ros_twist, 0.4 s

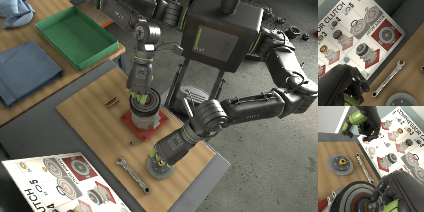R 450 -166 182, 1 2 -100, 98 19 1, 9, tips 17 30 106, 18 64 108, 6 44 68, -10 41 61, -22 40 55. L 604 -27 160, 0 0 -100, -77 64 0, 21, tips 17 -22 106, 17 -72 108, 6 -43 74, -10 -40 66, -22 -39 59. Camera 811 -13 799, -49 -13 -86, -37 93 7

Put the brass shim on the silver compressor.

right_twist: {linear: {x: 0.000, y: 0.001, z: -0.025}, angular: {x: 0.00, y: 0.00, z: 0.00}}
right_gripper: {position: 0.006}
right_thumb: {thumb_x: 0.000, thumb_y: 0.000, thumb_z: 0.000}
right_index: {index_x: 0.000, index_y: 0.000, index_z: 0.000}
right_middle: {middle_x: 0.000, middle_y: 0.000, middle_z: 0.000}
right_ring: {ring_x: 0.000, ring_y: 0.000, ring_z: 0.000}
right_little: {little_x: 0.000, little_y: 0.000, little_z: 0.000}
left_twist: {linear: {x: 0.000, y: 0.000, z: 0.000}, angular: {x: 0.00, y: 0.00, z: 0.00}}
left_gripper: {position: 0.021}
left_thumb: {thumb_x: 0.000, thumb_y: 0.000, thumb_z: 0.000}
left_index: {index_x: 0.000, index_y: 0.000, index_z: 0.000}
left_middle: {middle_x: 0.000, middle_y: 0.000, middle_z: 0.000}
left_ring: {ring_x: 0.000, ring_y: 0.000, ring_z: 0.000}
left_little: {little_x: 0.000, little_y: 0.000, little_z: 0.000}
